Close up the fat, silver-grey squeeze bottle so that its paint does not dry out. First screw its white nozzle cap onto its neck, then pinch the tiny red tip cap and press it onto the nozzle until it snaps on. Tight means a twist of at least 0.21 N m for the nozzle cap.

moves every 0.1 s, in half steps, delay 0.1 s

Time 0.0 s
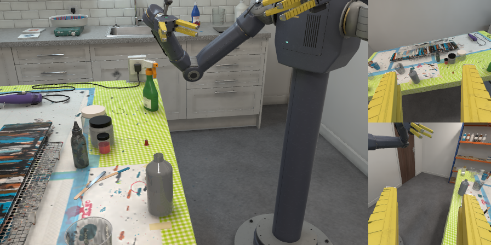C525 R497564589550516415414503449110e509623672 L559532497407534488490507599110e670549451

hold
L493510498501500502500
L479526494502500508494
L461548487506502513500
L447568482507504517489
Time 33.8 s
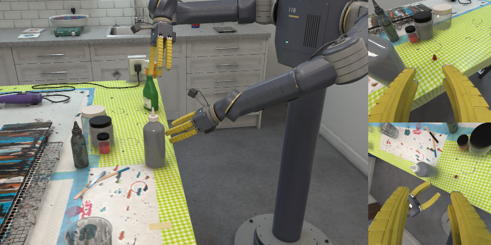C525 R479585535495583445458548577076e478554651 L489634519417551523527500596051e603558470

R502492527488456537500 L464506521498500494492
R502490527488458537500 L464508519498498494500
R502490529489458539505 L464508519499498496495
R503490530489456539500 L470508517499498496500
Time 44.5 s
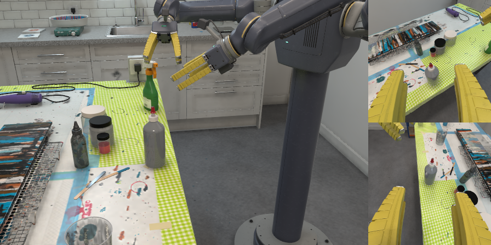C525 R481579551496564423400500506090e482557681 L499576491421556524529500596090e622503470

hold
hold
hold
hold
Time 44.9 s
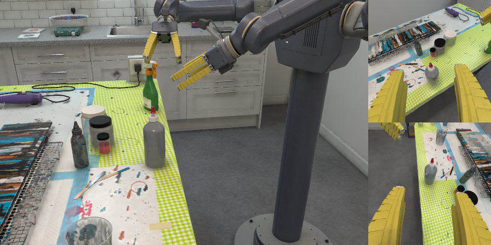C525 R481579551496564423400500506090e482557681 L499576491421556525530500595090e622503470

hold
hold
hold
hold
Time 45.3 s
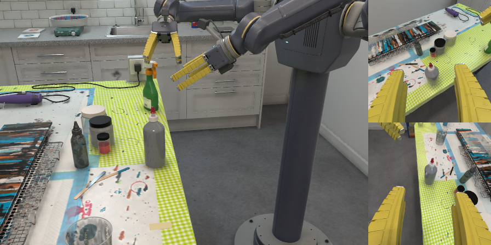C525 R481579551496564423400500506090e482557681 L499576491421556525530500595090e622503470

done
